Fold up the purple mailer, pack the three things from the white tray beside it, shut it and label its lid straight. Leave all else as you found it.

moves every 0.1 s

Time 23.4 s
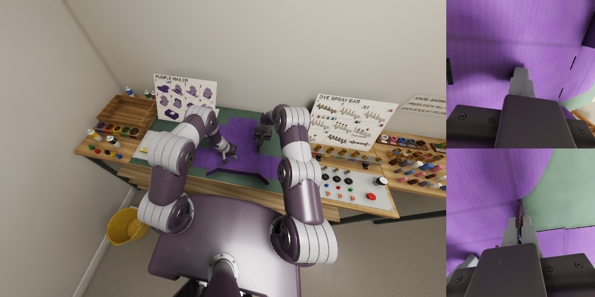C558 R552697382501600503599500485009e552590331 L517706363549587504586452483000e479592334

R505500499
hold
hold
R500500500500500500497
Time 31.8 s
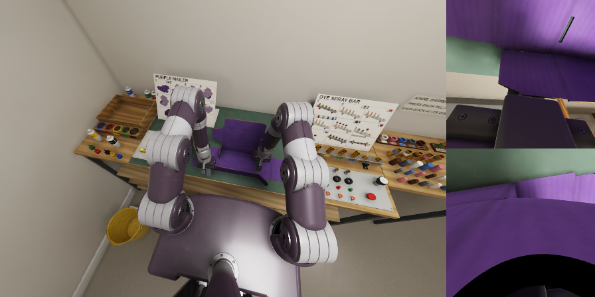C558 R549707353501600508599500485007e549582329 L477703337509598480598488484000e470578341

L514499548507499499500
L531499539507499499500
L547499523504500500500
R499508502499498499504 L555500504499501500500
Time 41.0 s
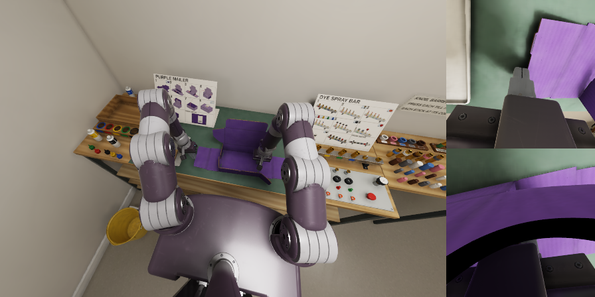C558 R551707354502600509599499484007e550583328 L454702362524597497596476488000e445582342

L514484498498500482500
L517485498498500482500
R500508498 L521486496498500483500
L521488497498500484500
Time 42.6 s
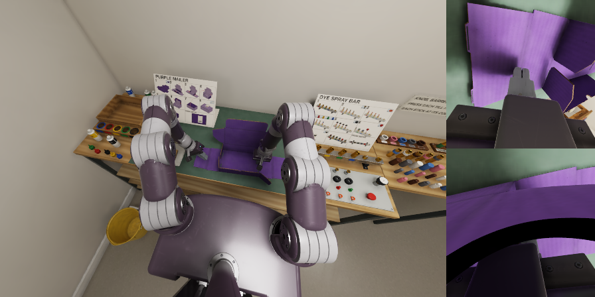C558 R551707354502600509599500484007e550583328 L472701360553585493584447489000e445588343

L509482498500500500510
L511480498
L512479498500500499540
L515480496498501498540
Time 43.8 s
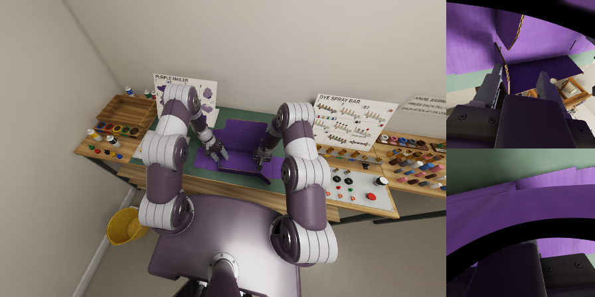C558 R550707354502600509599500484007e550583328 L497688350543586472587452488056e466576340

hold
hold
hold
hold
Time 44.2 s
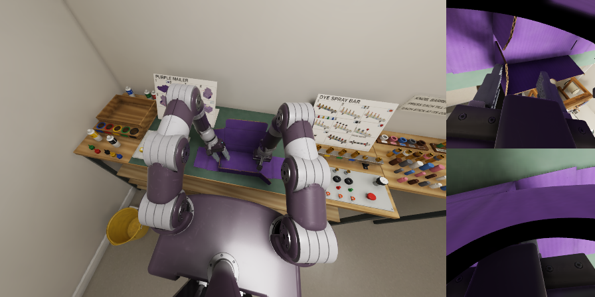C558 R550707354502600509599500484007e550583328 L498688350543586472587453488056e469576339

L481489506504498504460
L460481512508497509460
L448490516509497511460
L446506518510497512475
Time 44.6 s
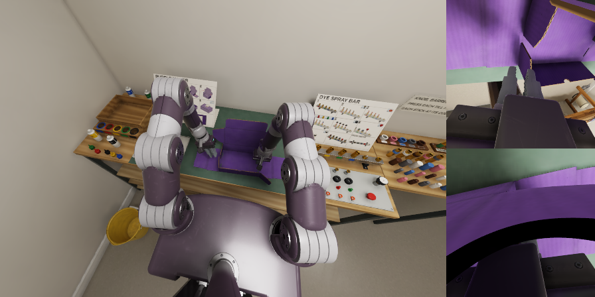C558 R550707354502600509599500484007e550583329 L481685355533593482593465488002e462569337

R500508498 L445515518510497512500
L445518516509498512500
L447523513508498511500
R500507498 L451529510506499509500
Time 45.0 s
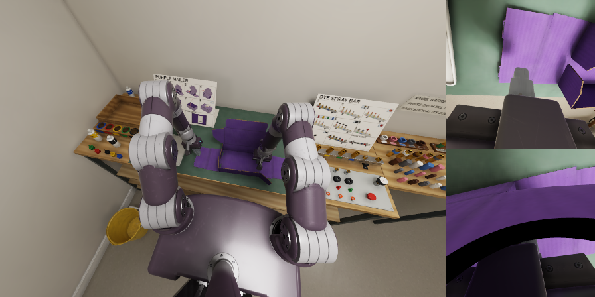C558 R550707354502600509599500484007e550583328 L462692361521598494597479488000e452572338

L463534506504500507500
L477535502503500505500
L489523500
hold
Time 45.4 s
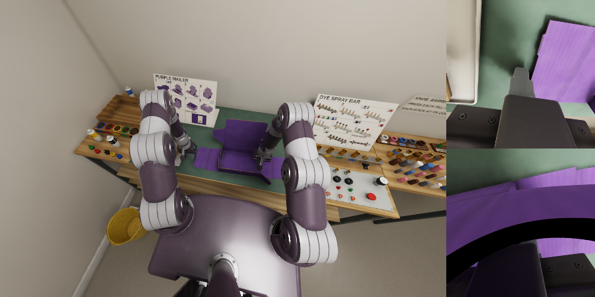C558 R551707353502600509599500484007e550582328 L450705363514599498598486487000e446582341

L500501500
hold
hold
R500508498 L504502499500500501500
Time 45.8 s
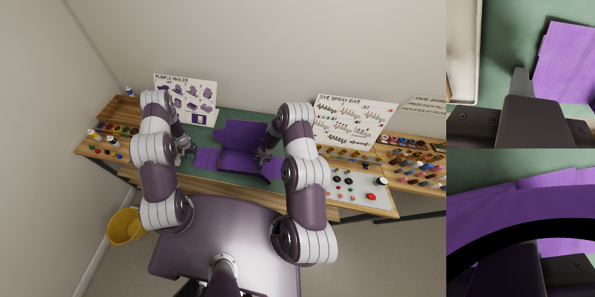C558 R551707354502600509599500484007e550583328 L450705363514599498598486487000e446583341

L507503498
L507502498500500500500
L506499499500500497500
L506492499499499493500
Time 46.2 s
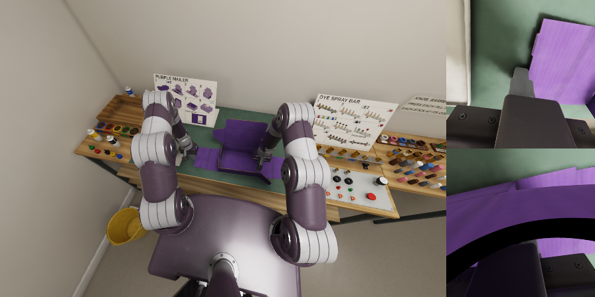C558 R550707354502600509599500484007e550583328 L453706362516599498598484487000e447583342

L507485499499499489500
L509483498498500485500
Re500508502 L513484498498500482500e484498499
L518486497497500482500
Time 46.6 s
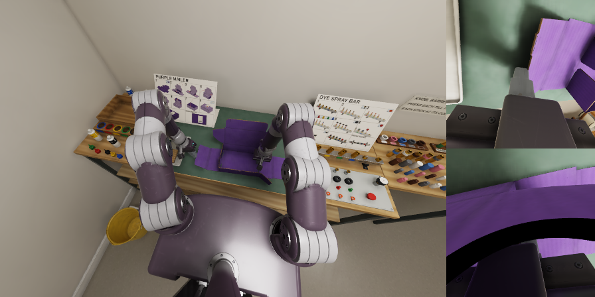C558 R551707354502600509599499484007e551583329 L457699362537593496592463488000e442581340

L524487496497500483500
L524489496498500484500
L520491497499500485500
R500507498 L518495496499500490500
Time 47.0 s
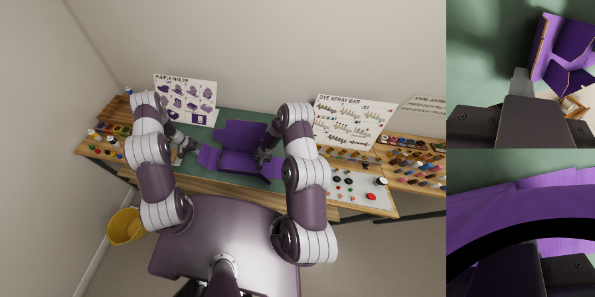C558 R551707354502600509599500484007e550583328 L465695360556583493582444489000e439583340

L517501497499500495500
L514510497500500500500
L511520497500500503500
L507523497500500504500
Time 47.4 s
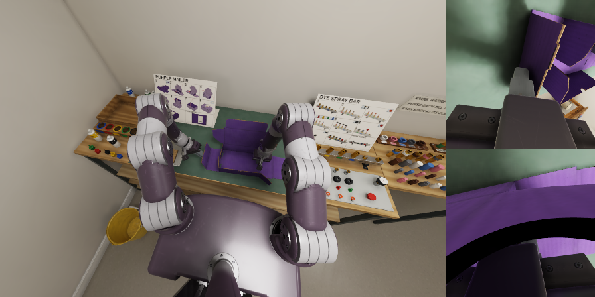C558 R551707354502600509599500484007e550583328 L469700360555583492582444489000e441586341

R500508498 L506522497500500504500
L504514498
R500507498 L504505499
L506496499501499501500
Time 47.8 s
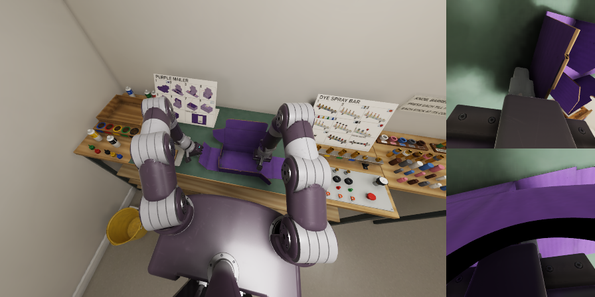C558 R551707354502600509599499484007e550583328 L471704359553584493584446489000e443590343

L507487498
L509482498500500501500
L510481498499500500510
L512480498499500499500
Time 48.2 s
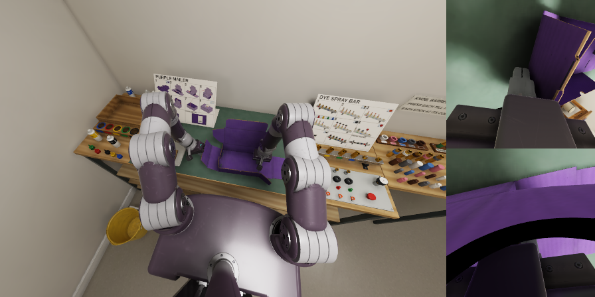C558 R551707354502600509599499484007e550583328 L474697359552585493584447489010e446584341

L514480498499500498540
L517481496498502498540
L519482493495503499522
R500508499 L522485490493504499500
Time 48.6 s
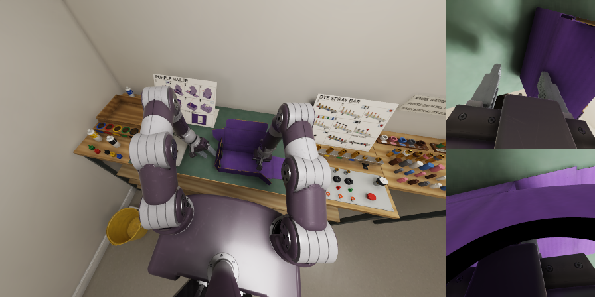C558 R550707353502600509599500484007e550583328 L481689357553584488583445490060e451577339

R500507499 L525490487493505499497
L528496486493505500500
L529499487493505502500
L529501489494504506500
